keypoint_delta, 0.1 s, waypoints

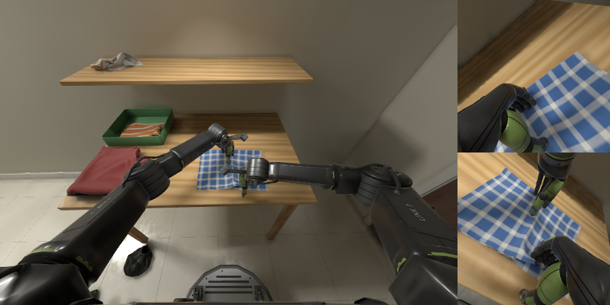R 61 582 354, -7 98 -18, 0 18 98, 60, tips 15 9 124, 21 84 126, 4 84 125, -13 85 121, -28 87 109. L 7 582 523, 9 97 -21, -18 -19 -97, 61, tips 15 -9 124, 21 -84 125, 4 -84 125, -13 -85 122, -28 -87 109. Base. Head 0 46. Camera 605, 0 72 70, 100 0 0

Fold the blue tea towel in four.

R501502502497497494497500502t500500500i500500499m501500500r500501500l501500500 L499503499499499494501501503t500500500i500500500m500495501r500501500l500500500 B500500500
